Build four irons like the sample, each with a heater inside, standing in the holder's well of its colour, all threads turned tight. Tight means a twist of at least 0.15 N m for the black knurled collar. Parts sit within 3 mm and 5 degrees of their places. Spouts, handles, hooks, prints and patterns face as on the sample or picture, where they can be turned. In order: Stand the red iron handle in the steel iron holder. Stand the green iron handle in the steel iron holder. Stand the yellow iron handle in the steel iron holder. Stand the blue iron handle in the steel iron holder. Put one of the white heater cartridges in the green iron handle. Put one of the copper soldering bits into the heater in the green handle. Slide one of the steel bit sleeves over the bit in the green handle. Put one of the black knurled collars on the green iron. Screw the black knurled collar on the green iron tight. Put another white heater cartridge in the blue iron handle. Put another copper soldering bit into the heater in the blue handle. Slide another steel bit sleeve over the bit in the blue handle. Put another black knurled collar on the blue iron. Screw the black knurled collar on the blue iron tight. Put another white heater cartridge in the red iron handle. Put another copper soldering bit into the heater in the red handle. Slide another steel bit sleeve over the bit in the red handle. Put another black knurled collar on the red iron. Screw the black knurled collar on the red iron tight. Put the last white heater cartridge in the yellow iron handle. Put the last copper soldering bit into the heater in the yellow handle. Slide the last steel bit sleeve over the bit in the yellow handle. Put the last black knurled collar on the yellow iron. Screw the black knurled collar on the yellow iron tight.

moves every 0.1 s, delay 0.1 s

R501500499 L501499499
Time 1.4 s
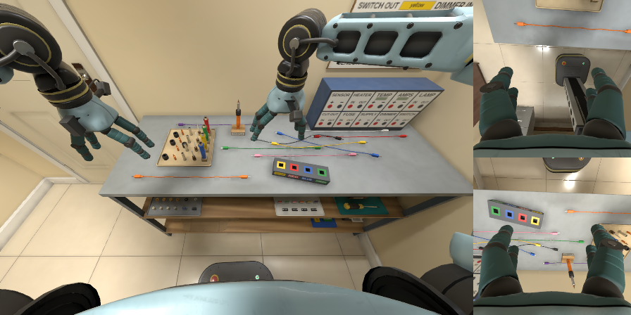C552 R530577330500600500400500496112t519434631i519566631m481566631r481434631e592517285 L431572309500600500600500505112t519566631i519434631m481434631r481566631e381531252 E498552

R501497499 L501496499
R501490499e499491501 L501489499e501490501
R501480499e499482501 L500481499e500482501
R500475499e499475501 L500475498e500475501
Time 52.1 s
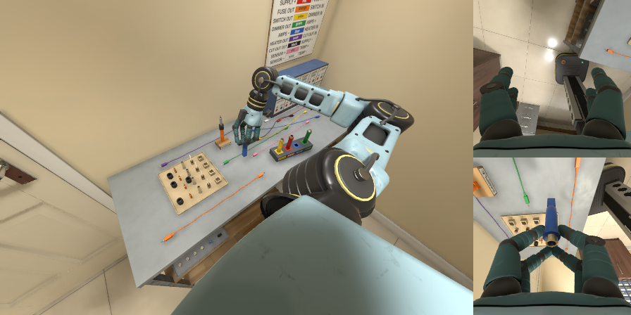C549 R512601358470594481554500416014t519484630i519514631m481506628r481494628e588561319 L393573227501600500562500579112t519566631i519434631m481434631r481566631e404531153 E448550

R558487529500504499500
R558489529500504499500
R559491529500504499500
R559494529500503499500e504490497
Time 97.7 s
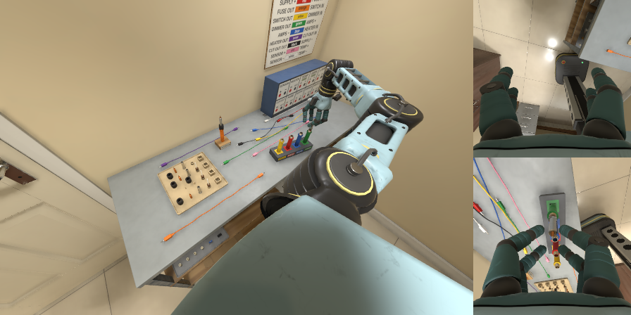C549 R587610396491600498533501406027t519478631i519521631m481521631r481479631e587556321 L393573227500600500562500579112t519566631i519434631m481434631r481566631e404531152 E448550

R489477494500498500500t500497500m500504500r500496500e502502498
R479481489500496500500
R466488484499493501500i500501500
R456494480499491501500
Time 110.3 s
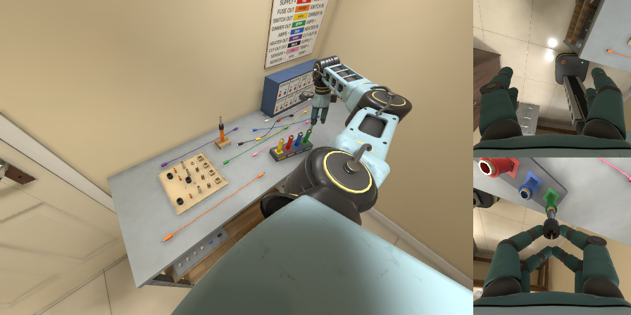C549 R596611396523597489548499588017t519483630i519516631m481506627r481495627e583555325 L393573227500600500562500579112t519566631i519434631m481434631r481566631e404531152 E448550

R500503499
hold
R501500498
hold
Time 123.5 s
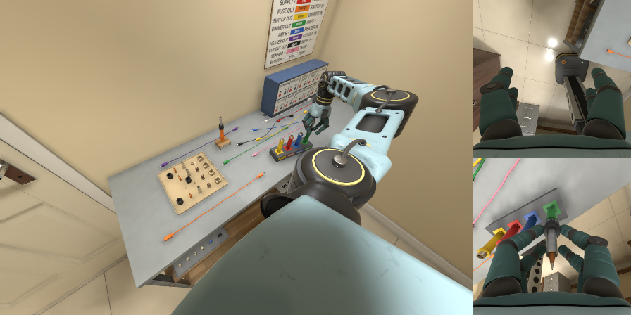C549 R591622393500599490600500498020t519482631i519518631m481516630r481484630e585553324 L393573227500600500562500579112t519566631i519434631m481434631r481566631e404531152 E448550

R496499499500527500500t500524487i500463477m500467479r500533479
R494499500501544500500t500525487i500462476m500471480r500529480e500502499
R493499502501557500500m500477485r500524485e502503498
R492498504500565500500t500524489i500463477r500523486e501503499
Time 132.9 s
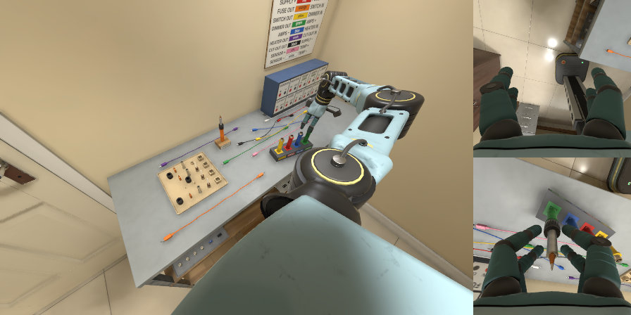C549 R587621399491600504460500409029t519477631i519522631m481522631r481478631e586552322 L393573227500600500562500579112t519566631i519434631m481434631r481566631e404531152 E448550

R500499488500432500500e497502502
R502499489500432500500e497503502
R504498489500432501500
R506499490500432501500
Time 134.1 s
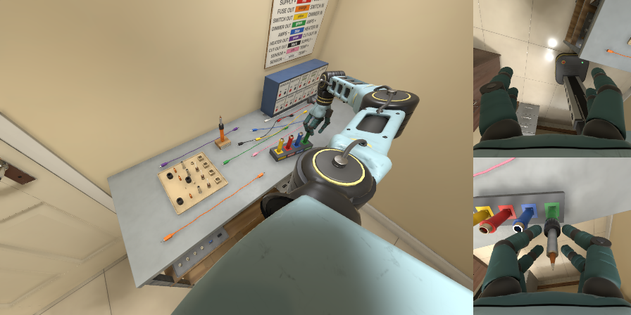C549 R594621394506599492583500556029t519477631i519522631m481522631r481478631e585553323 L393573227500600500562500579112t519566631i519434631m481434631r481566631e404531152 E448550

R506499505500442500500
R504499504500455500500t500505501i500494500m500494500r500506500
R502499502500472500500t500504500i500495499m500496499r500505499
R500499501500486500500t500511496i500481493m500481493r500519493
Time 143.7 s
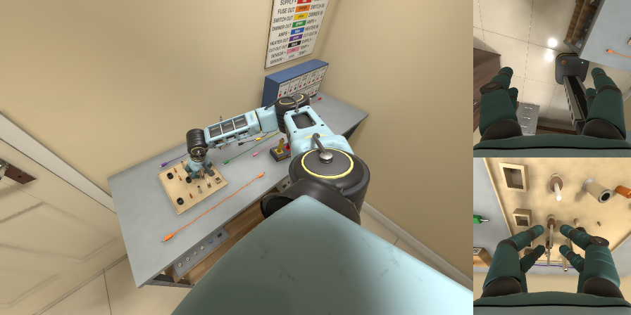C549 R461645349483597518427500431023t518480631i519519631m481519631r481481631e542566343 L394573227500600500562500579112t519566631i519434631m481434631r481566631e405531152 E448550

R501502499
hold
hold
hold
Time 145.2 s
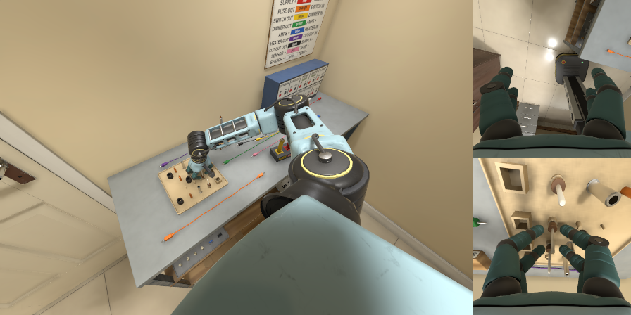C549 R461646349483597518427500431022t518481631i519519631m481519631r481481631e542567343 L394573227501600500562500579112t519566631i519434631m481434631r481566631e405531152 E448550

R501502498t500506500i500495500m500495500r500505500
Rt500506500i500495500m500495500r500505500
Rt500504500i500495500m500495500r500505500
R501499499t500510495i500484493m500485493r500515493
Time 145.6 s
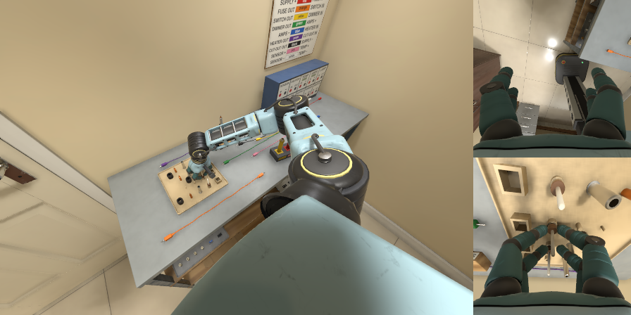C549 R461646349483597518427500431011t518488632i519514632m481513631r481487631e542567343 L394573227501600500562500579112t519566631i519434631m481434631r481566631e405531152 E448550

R501496499t500519489i500470483m500473484r500527484
R501492500t500520488i500468480m500474483r500526483
R501484500t500518491i500471483m500480488r500520488
R503476500t500519490i500468480m500478486r500522486
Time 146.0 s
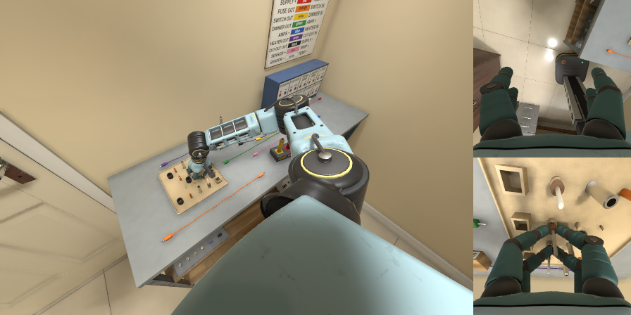C549 R461645349483597518427500431007t518490630i519513631m481505628r481495628e543566343 L394573227501600500562500579112t519566631i519434631m481434631r481566631e405531152 E448550

R509471503t500521489i500466477m500476483r500525483
R519470506500498500500i500465477m500475483
R531471512500496500500
R542472516500495500500
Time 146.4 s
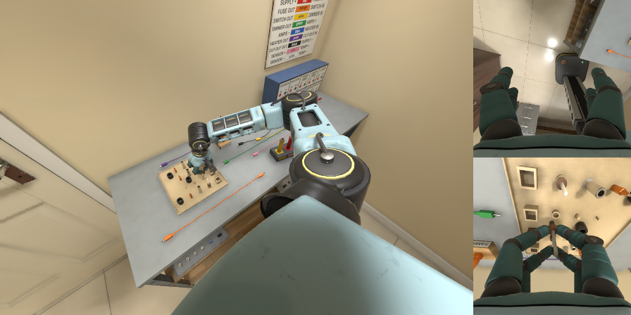C549 R466635350483597518428500430007t518490630i519513631m481505628r481495628e551561343 L394573227501600500562500579112t519566631i519434631m481434631r481566631e405531152 E448550

R550474519500495500500
R554476520500494499500
R556479521499494499500
R557480522499494499500
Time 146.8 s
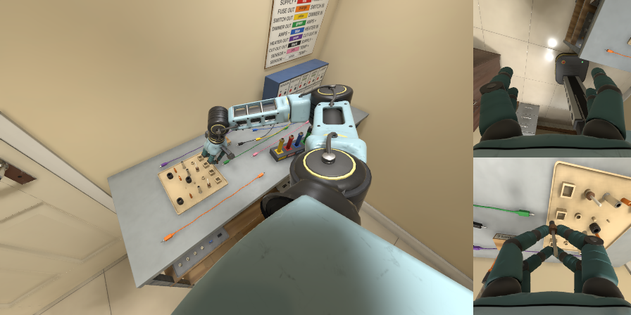C549 R483625357481597517433500426007t518490630i519513631m481505628r481495628e569555336 L394573227501600500562500579112t519566631i519434631m481434631r481566631e405531152 E448550

R558482522500494500500
R558483522500494500500
R558485522500494499500e534490469
R558486522500494499500e527494471
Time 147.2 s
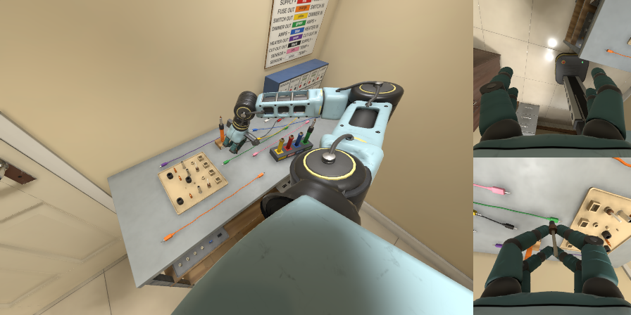C549 R504619366480597515439499421007t518490630i519513631m481505628r481495628e584549324 L394573227501600500562500579112t519566631i519434631m481434631r481566631e404531152 E448550

R558487522500494499500e525496471
R559488522500494499500
R559489521500494499500
R559490521500494500500
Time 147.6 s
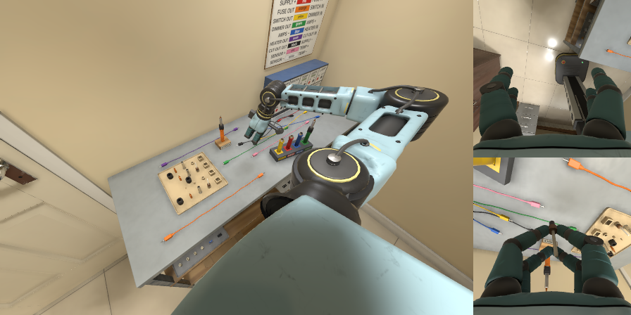C549 R525615374479597513445500416007t518490630i519513631m481505628r481495628e592548314 L393573227501600500562500579112t519566631i519434631m481434631r481566631e404531152 E448550

R559491522500494500500
R559492522500494499500e507501488
R559493522500494499500e504503493
R558495521501494499500e502504497
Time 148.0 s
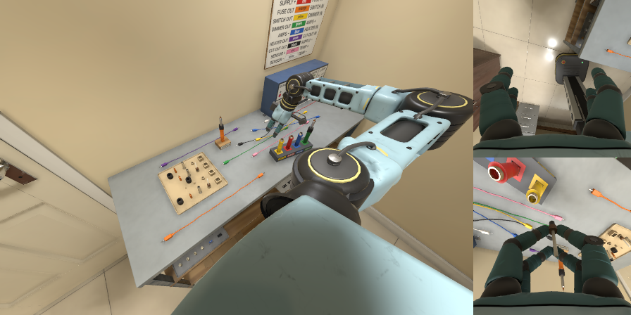C549 R546612382478597511452499412007t518490630i519513631m481505628r481495628e595548310 L393573227501600500562500579112t519566631i519434631m481434631r481566631e404531152 E448550

R554497520501494499500t500520489i500465476e500503500
R550500518501495499500e498503504
R544503516500496499500e496504507
R536506513500496499500
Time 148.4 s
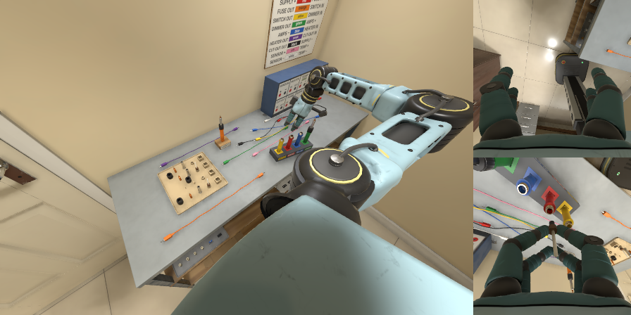C549 R566611390478597510458499409007t518489630i519512631m481505628r481495628e594549311 L393573227500600500562500579112t519566631i519434631m481434631r481566631e404531152 E448550

R527510510t500521489i500464475m500474482r500526482
R518512506
R511511503
R504508501
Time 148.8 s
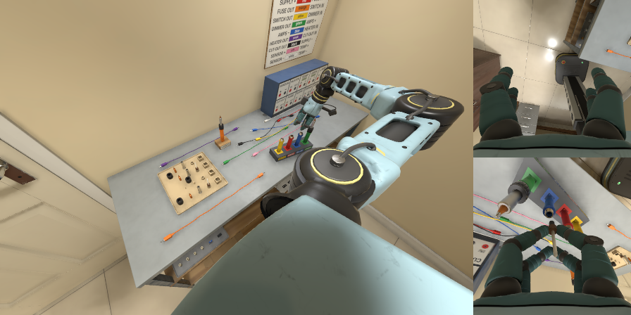C549 R575615393478597509461499408007t518489630i519512631m481505628r481495628e593550313 L393573227500600500562500579112t519566631i519434631m481434631r481566631e404531152 E448550

R501504499
hold
hold
hold
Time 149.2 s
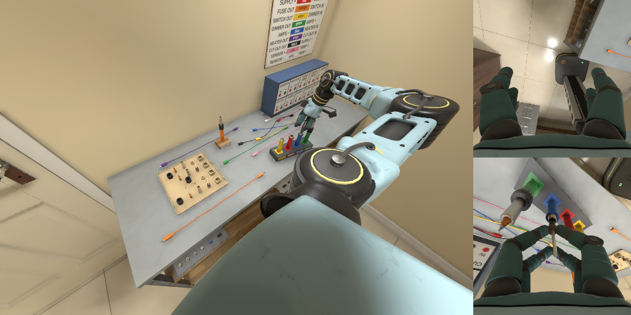C549 R576616394478597509461500408007t518489630i519512631m481505628r481495628e592550313 L393573227500600500562500579112t519566631i519434631m481434631r481566631e404531152 E448550

hold
hold
hold
R500499498
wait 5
R500500500497500502500
R500501500495499504500
R500502500495499504500
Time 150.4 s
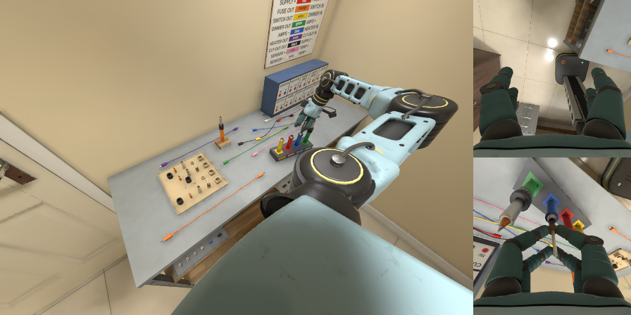C549 R576617394476597506461496408007t518489630i519512631m481505628r481495628e591551315 L393573227500600500562500579112t519566631i519434631m481434631r481566631e404531153 E448550

R500502500
R501503499
R500503498
R500503498i500464474
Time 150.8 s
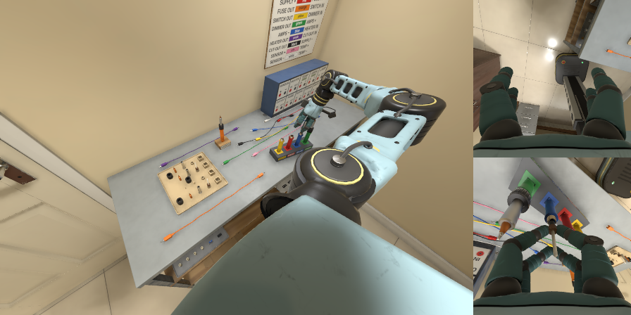C549 R576618394474597503462493408007t518489630i519512631m481505628r481495628e590551317 L393573227500600500562500579112t519566631i519434631m481434631r481566631e404531152 E448550

R500503499
R500504499
R501506499
R501507499
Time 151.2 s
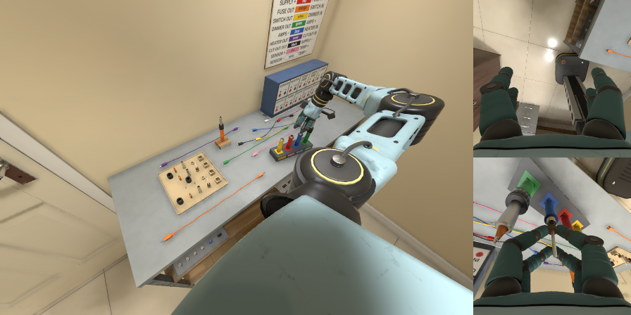C549 R576619394474597504462493408007t518489630i519512631m481505628r481495628e590551317 L393573227501600500562500579112t519566631i519434631m481434631r481566631e404531153 E448550

R501507499i500464473m500474481r500527481
R500507499
R500508499
R501507499t500523488i500463473m500473480r500528480
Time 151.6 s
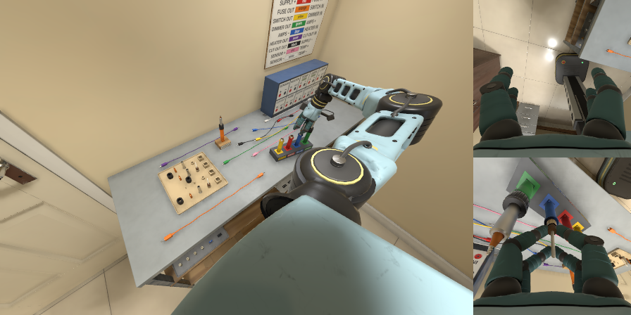C549 R576621394474597504462493408007t518489630i519511630m481505628r481495628e590552318 L393573227501600500562500579112t519566631i519434631m481434631r481566631e404531153 E448550

R501506499t500524487i500463471m500472478r500529478
Ri500462471m500471478
R501505500
R501505500
hold
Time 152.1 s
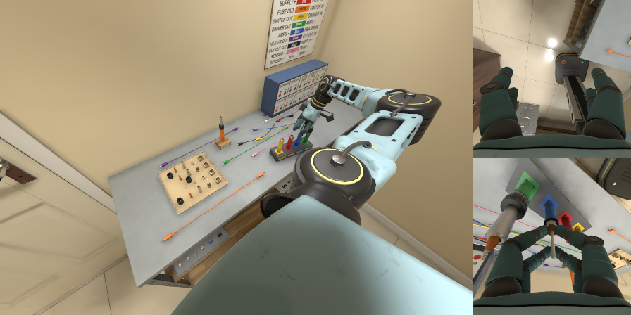C549 R576622395475597504462493408006t518489630i519511630m481505627r481495628e590552318 L393573227501600500562500579112t519566631i519434631m481434631r481566631e404531153 E448550

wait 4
R501501500t500513494i500478488m500484490r500516490
R501499500t500499500i500499500m500501500r500501500
R501499500t500498500i500502500m500502500r500498500
R501499499t500496500i500504500m500504500r500496500
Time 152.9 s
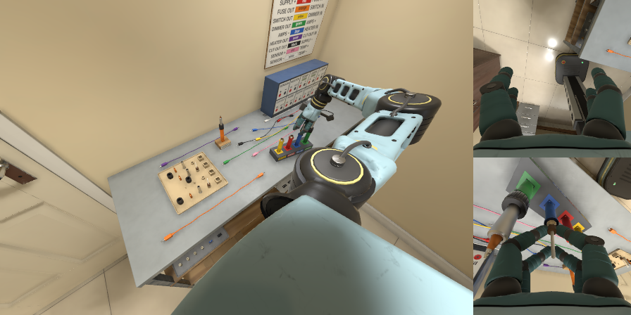C549 R575621394475597503462493408011t518487630i519513630m481507628r481494628e590551318 L393573227500600500562500579112t519566631i519434631m481434631r481566631e404531153 E448550

hold
hold
Rt500499500m500505501r500495501
Rt500498500i500502500m500506502r500493502
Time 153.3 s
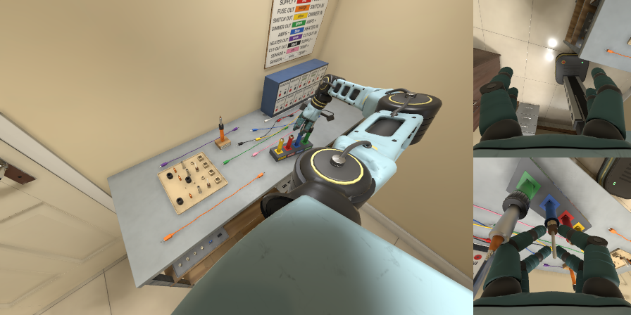C549 R576621394474597503462493408016t518484630i519516630m481510628r481490628e590551317 L393573227500600500562500579112t519566631i519434631m481434631r481566631e404531152 E448550

Rt500498501i500502501m500507503r500493503
R500495498r500494502
R500490498r500497501
R500482498t500503499i500494499m500496499r500505499
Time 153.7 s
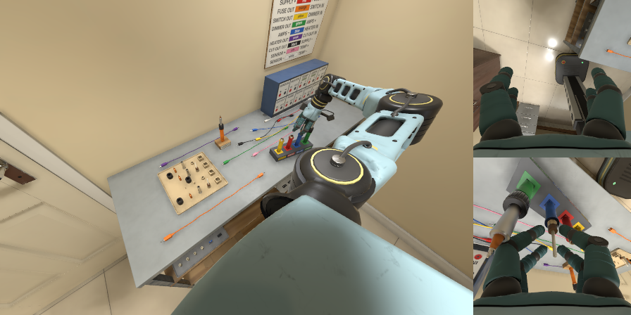C549 R576620394474597503461493408020t518482631i519518631m481517631r481483631e590551317 L393573227500600500562500579112t519566631i519434631m481434631r481566631e404531152 E448550

R500473499t500501500i500499500m500501500r500499500
R500468499t500504499i500494498m500494498r500505498
R499466499t500500501i500502501m500502501r500498501e502498497
R492470496500499500500e503500495
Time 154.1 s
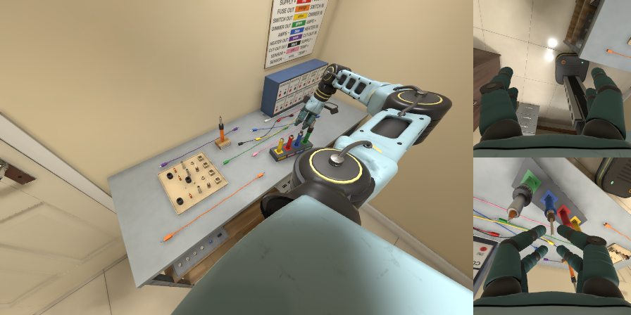C549 R575610394474597504462493408013t518485631i519514630m481514630r481486630e591550316 L393573227500600500562500579112t519566631i519434631m481434631r481566631e404531152 E448550

R483476492500497499500i500503501
R469484487500494499500
R457490483500490499500
R448496479500488499500
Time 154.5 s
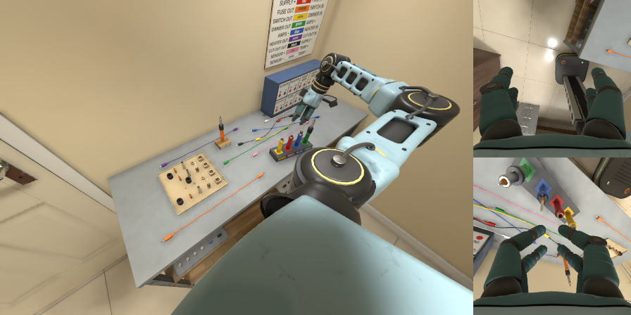C549 R566604391476597502468494406017t518483632i519517631m481516631r481484631e592549314 L393574227500600500562500579112t519566631i519434631m481434631r481566631e404531152 E448550

R442500477500487499500
R440504476500486499500
R440506476500486499500e494502509
R440508476500486499500e491504513
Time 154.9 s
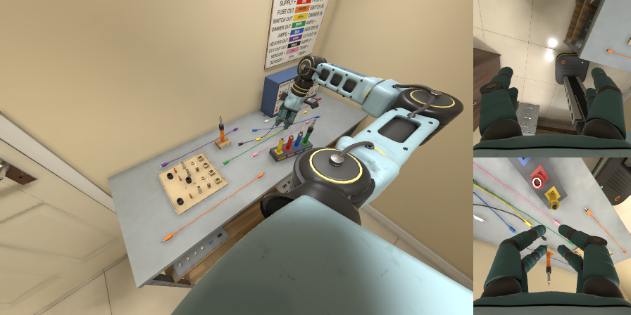C549 R545605383478598499484495401017t518483632i519517631m481517631r481484631e591548315 L393573227500600500562500579112t519566631i519434631m481434631r481566631e404531153 E448550

R440509477500486499500e488506517
R441510477500486499500
R441510477500486499500
R441512476501486499500
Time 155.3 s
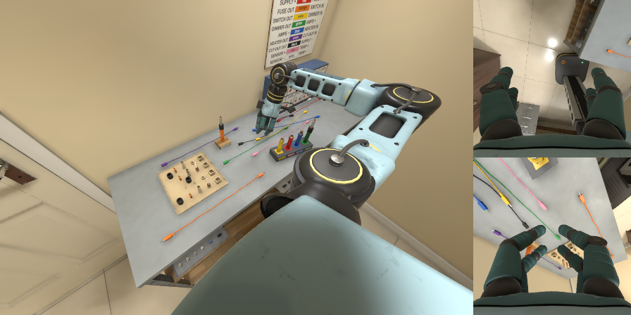C549 R523608375481598495501496400017t518483632i519517631m481517631r481484631e586550322 L393573227500600500562500579112t519566631i519434631m481434631r481566631e404531152 E448550

R441512476501486499500
R442513476501486499500
R442513476501486499500
R442514477501486499500
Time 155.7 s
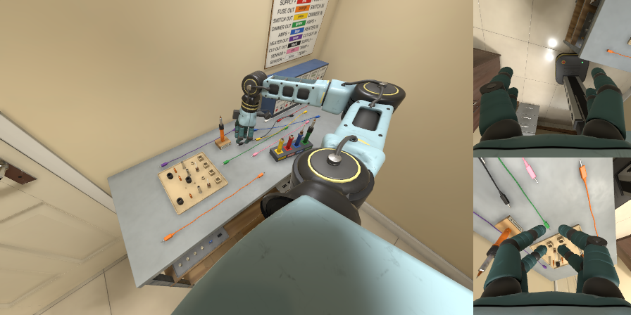C549 R502613366484599493519496402017t518483632i519517631m481517631r481484631e576552331 L393573227500600500562500579112t519566631i519434631m481434631r481566631e404531152 E448550

R442515477501486499500
R443516477501486499500
R443517477502487499500
R443517477502487500500
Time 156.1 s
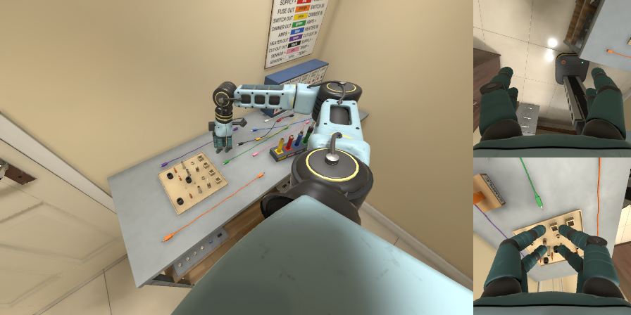C549 R481619358488599492536497407017t518483632i519517631m481517631r481484631e560556340 L394573227500600500562500579112t519566631i519434631m481434631r481566631e405531152 E448550

R444517476502486500500e446510515
R444519476502486500500
R445519478502486500500
R446521478502487499500
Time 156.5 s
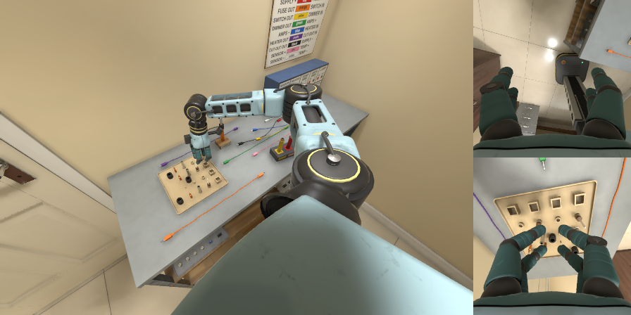C549 R460626350490599492551498414017t518483632i519517631m481517631r481484631e541560344 L394573227500600500562500579112t519566631i519434631m481434631r481566631e405531152 E448550

R448522479502487499500
R452523480502488500500
R458523483502489500500
R467524486501491501500
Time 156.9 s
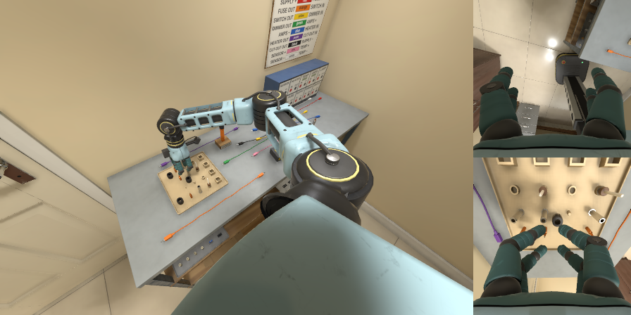C549 R442634343493599492564498423017t518483632i519517631m481517631r481484631e522565343 L394573227500600500562500579112t519566631i519434631m481434631r481566631e405531152 E448550

R476524491501494501500
R487524495501497501500
R495523499
R500518500
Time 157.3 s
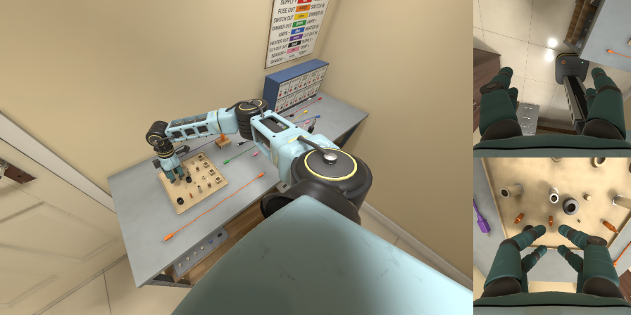C549 R435643340493600493568499427017t518483632i519517631m481517631r481484631e514569340 L394573227500600500562500579112t519566631i519434631m481434631r481566631e405531152 E448550

R502512500
R502505500
hold
hold
